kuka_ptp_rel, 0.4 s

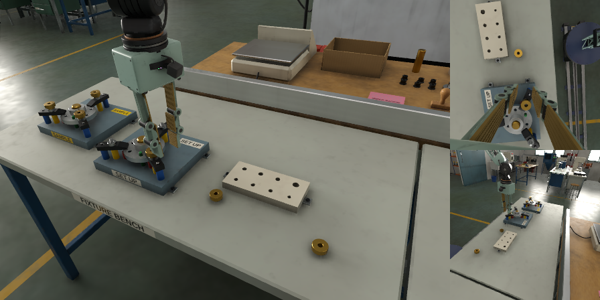R joints -20 38 102 0 40 124, 759 265 151, 1 0 -100, -97 24 -1, 42. Torso joints 159. Base. Camera 287 -204 579, 69 43 -58, 50 -86 -5

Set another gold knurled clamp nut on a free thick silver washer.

PTP_REL {A1 6.39, A2 -1.35, A3 4.05, A4 -0.20, A5 -2.51, A6 -34.44}
GRIP(49.1)
